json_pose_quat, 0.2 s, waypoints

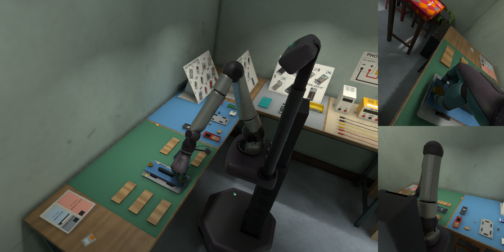R 320 311 48, 0 0 -100, 11 99 0, 10, tips 13 28 124, 15 63 125, 7 44 65, -10 41 57, -21 41 52. Base. Camera 15 1042 1012, 29 -73 -62, -91 -40 5
{"arm": {"position": [0.320, 0.311, 0.048], "rotation": [0.001, -0.054, -0.999, -0.002], "gripper": 0.010, "thumb": [0.013, 0.028, 0.124], "index": [0.015, 0.063, 0.125], "middle": [0.007, 0.044, 0.065], "ring": [-0.010, 0.041, 0.057], "little": [-0.021, 0.041, 0.052]}, "base": [0.000, 0.000, 0.000]}

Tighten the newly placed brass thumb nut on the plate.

{"arm": {"position": [0.319, 0.310, 0.049], "rotation": [0.001, -0.339, -0.941, -0.001], "gripper": 0.000, "thumb": [0.017, 0.048, 0.119], "index": [0.017, 0.048, 0.120], "middle": [0.007, 0.045, 0.063]}}
